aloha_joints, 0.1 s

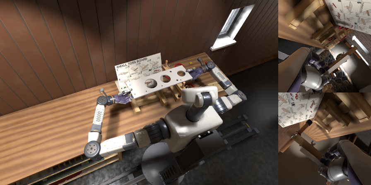R joints 8 64 -4 100 146 -80 100, 441 -266 309, 0 86 50, 0 50 -86, 8, tips 15 35 124, 20 57 125, 5 58 125, -12 53 121, -28 54 109. L joints 24 74 -30 110 152 -62 96, 438 196 310, 1 -89 45, 0 45 89, 7, tips 15 -34 124, 21 -57 126, 5 -57 125, -12 -53 121, -28 -53 110. Torso joints 710. Base. Camera -197 487 1362, 48 -27 -84, -40 -91 6
[0.416, 1.284, -0.524, 1.925, 2.657, -1.089, 1.672, 0.08, 0.015, -0.034, 0.124, 0.021, -0.057, 0.126, 0.005, -0.057, 0.125, -0.012, -0.053, 0.121, -0.028, -0.053, 0.110, 0.142, 1.110, -0.075, 1.746, 2.557, -1.403, 1.743, 0.08, 0.015, 0.035, 0.124, 0.020, 0.057, 0.125, 0.005, 0.058, 0.125, -0.012, 0.053, 0.121, -0.028, 0.054, 0.109, 0.710, 0.000, 0.000, 0.000]

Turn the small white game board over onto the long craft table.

[0.407, 1.279, -0.519, 1.924, 2.668, -1.086, 1.653, 0.00, 0.015, -0.059, 0.114, 0.020, -0.042, 0.120, 0.005, -0.053, 0.123, -0.012, -0.051, 0.120, -0.028, -0.054, 0.110, 0.138, 1.105, -0.071, 1.750, 2.562, -1.398, 1.740, 0.00, 0.016, 0.060, 0.114, 0.020, 0.045, 0.120, 0.005, 0.048, 0.121, -0.012, 0.052, 0.120, -0.028, 0.054, 0.109, 0.710, 0.000, 0.008, 0.000]
